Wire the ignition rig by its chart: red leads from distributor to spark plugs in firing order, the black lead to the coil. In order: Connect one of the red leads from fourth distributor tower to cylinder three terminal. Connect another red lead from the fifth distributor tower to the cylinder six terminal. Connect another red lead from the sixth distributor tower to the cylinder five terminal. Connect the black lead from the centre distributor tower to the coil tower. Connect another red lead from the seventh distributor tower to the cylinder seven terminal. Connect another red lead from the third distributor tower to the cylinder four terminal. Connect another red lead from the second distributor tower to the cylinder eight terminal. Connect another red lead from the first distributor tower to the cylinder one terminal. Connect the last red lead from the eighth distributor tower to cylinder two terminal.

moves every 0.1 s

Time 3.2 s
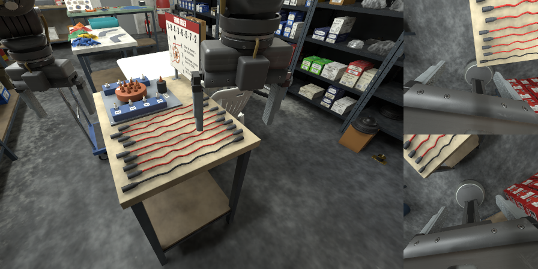C541 R515550312500600500599500514110e574467277 L414570347500600500599500514110e397495286 E492541

hold
E498506
E493519
E489528
E490525
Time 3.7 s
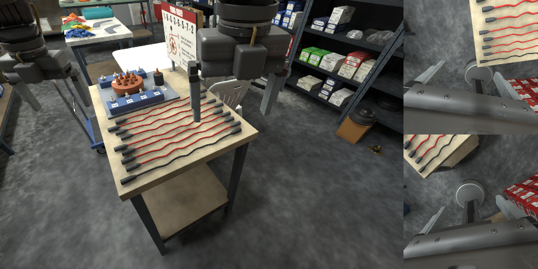C545 R513549313500600500599500516110e573466279 L412568346500600500599500516110e396494284 E491545

hold
hold
hold
hold
hold
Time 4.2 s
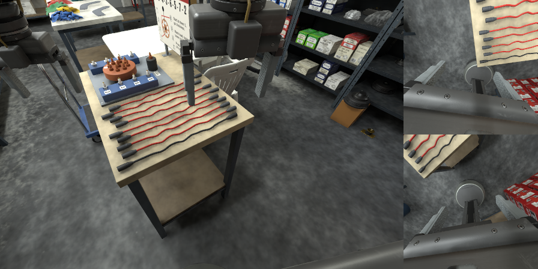C548 R511548314500600500598500518110e572465281 L409567345500600500598500518110e395492283 E490548

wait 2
B500500503
B500500510
B499500518
B499500526
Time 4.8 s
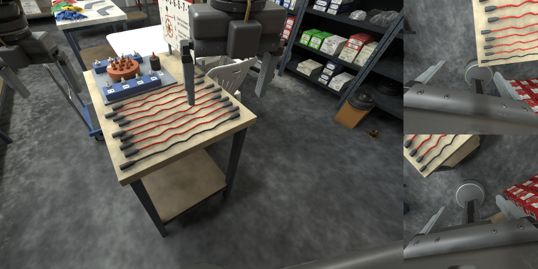C548 R511548314500600500598500518110e571465281 L409567345500600500598500518110e395492283 E490548

L498500499 B499500533
B499500541
R499500500 L499500499 B499500548
B498500554
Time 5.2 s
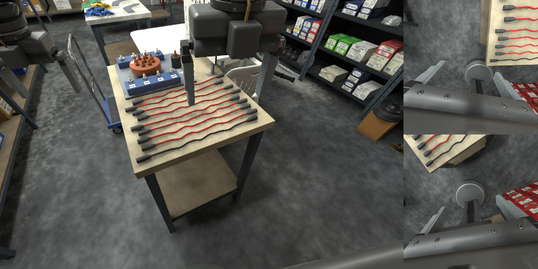C548 R511548314500600500598500518110e571465281 L409567344500600500598500518110e395492283 E490548

B498500559
B498500565
L499499499 B498500570
R499500500 B498500576
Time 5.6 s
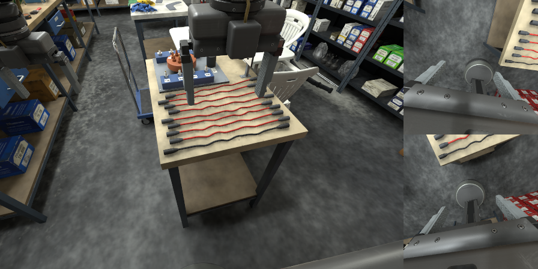C548 R511548314500600500598500518110e571465281 L409567344500600500598500518110e395492282 E490548

L499500499 B498500579
B497500582
B497500584
B497500586
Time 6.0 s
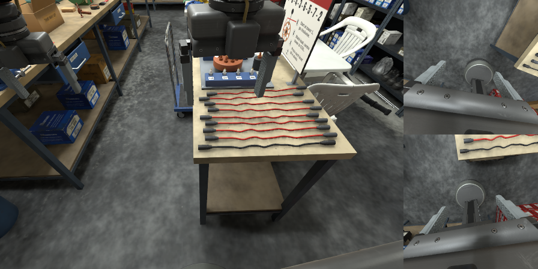C548 R511548314500600500598500518110e569465283 L409567344500600500598500518110e393492279 E490548

B497500588
B497500588
B498500588
B498500588
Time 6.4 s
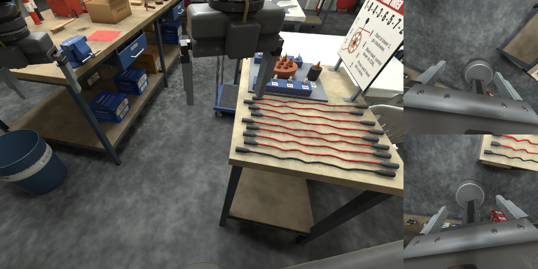C548 R511548314500600500598500518110e571465281 L409567344500600500598500518110e395492282 E490548

B497500585
B497500582
B497500580
B498500576
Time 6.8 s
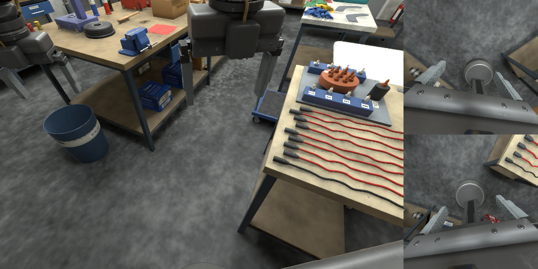C548 R511548314500600500598500518110e571465281 L409567344500600500598500518110e395492282 E490548

B498500571
B498500566
B498500561
B498500555
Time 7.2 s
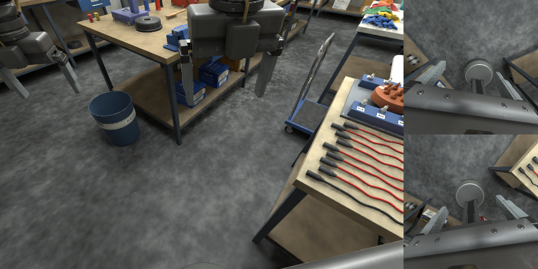C548 R511548314500600500598500518110e571465281 L409567344500600500598500518110e395492282 E490548

L501499500 B498500549
R501500500 B498500542
R502500500 L501500501 B499500534
B499500527
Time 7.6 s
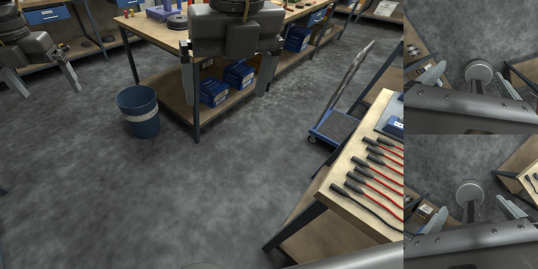C548 R511548314500600500598500518110e571465281 L409567344500600500598500519110e395492283 E490548

L502500501 B500500519
B500500512
R501500500
B503500498
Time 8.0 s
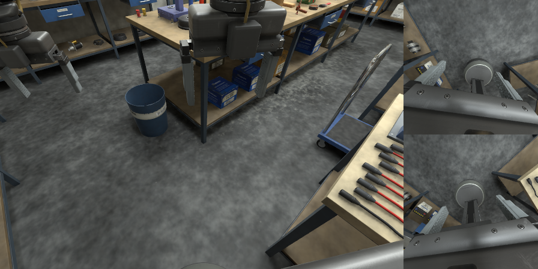C548 R511548314500600500598500518110e572465281 L409567345500600500598500518110e395492283 E490548

L501500500 B507500495
B512500492
B517500489
B523500485
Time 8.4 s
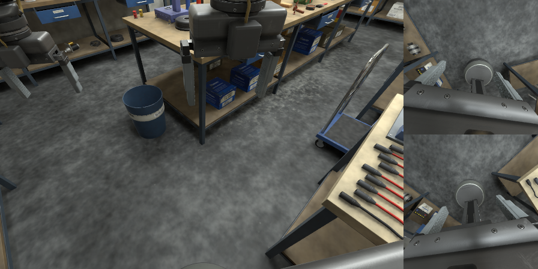C548 R511548314500600500598500518110e572465281 L409567345500600500598500518110e395493283 E490548

B527500483
B531499480
L501500501 B536499478
R501500500 B541499476
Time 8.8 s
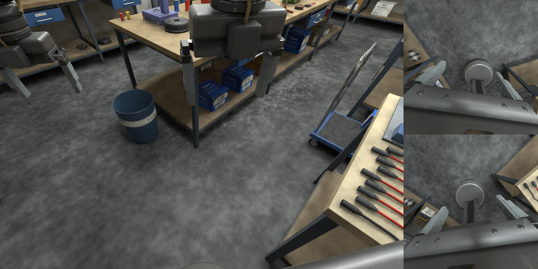C548 R512548314500600500598500518110e572465281 L409567345500600500598500518110e395493283 E490548

B545499475
B548499472
B552498470
B556498468
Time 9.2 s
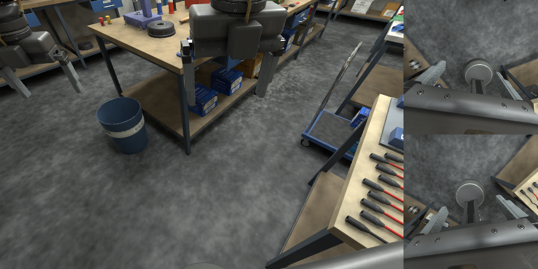C548 R512548314500600500598500518110e572465281 L409567345500600500598500518110e395493283 E490548

B559498467
R501500501 L501500501 B562498466
B565498462
B568497461
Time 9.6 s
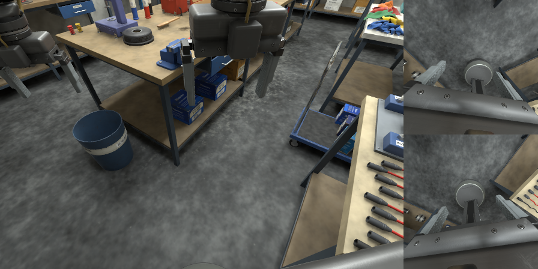C548 R512548314500600500598500518110e572465281 L409567345500600500598500518110e396493283 E490548

B570497460
B573497459
B574497459
B575497457
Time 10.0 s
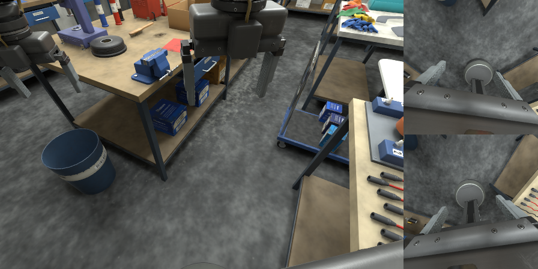C548 R512548314500600500598500518110e572465281 L409567345500600500598500518110e395492283 E490548

B578497456
B578497456
L501500501 B578496455
B579496454
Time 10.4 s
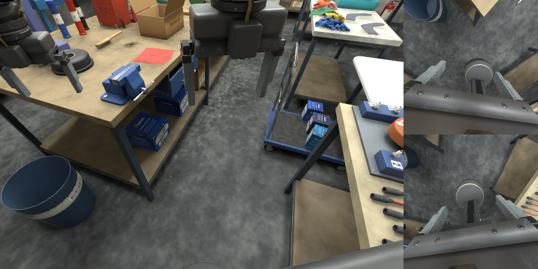C548 R512548314500600500598500518110e572465281 L409567345500600500598500518110e396492283 E490548

B579496456
B579496456
B577497457
B577497458
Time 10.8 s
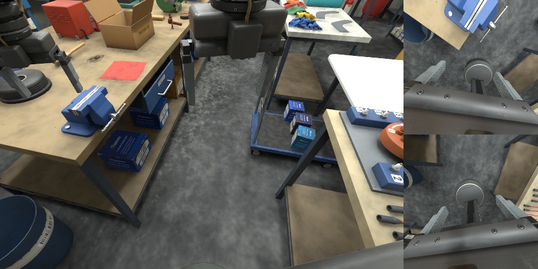C548 R512548314500600500598500518110e572465280 L409568345500600500598500518110e396492283 E490548

B576497457
B575496456
B571497459
B571497461
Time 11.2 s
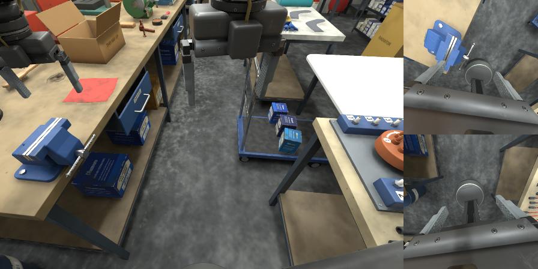C548 R512548314500600500598500518110e572465280 L409568345500600500598500518110e396492283 E490548

B568497463
B566497463
B562497465
B559498467
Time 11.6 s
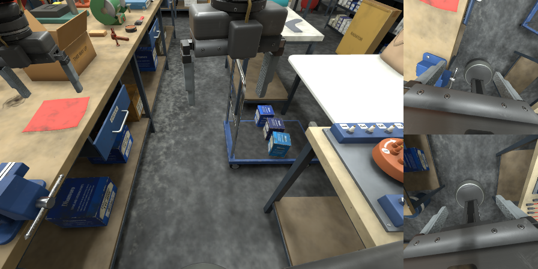C548 R512548314500600500598500518110e572465280 L409568345500600500598500518110e396492283 E490548

B556498469
B552498472
B549498473
B545498476
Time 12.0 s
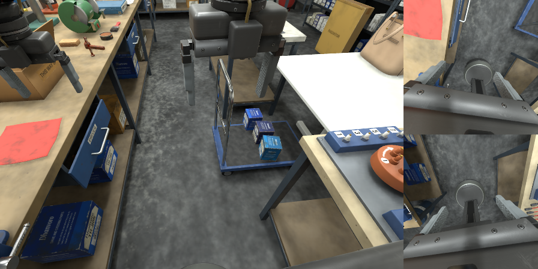C548 R512548314500600500598500518110e572465281 L409567345500600500598500518110e396492283 E490548

B540499480
B536499483
L499498497 B532499485
B527499487
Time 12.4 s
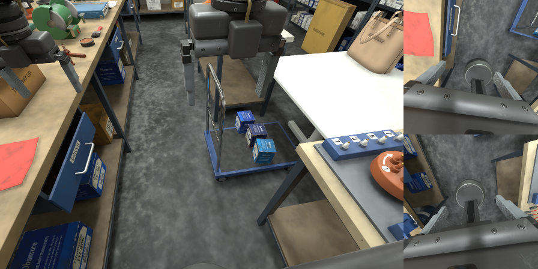C548 R512548314500600500598500518110e572465280 L409567345500600500598500518110e396492283 E490548

L500499498 B522499490
B518500492
B513500495
B508500496
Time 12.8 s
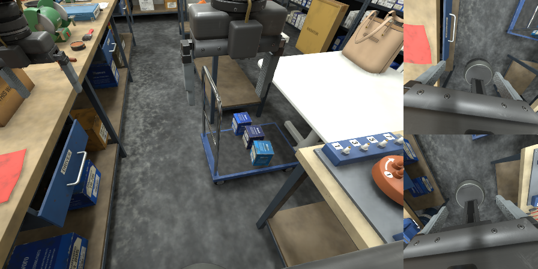C548 R512548314500600500598500518110e572465280 L409567344500600500598500518110e395492282 E490548

hold
B501500492
B500500480
B500500466
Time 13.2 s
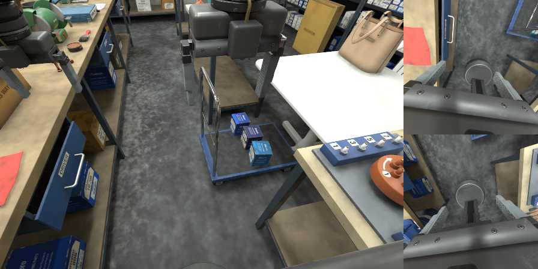C548 R512548314500600500598500518110e572465281 L409567345500600500598500519110e396492283 E490548

L502500502 B500500453
L503500502 B500500444
B500500435
R501500499 B500500428
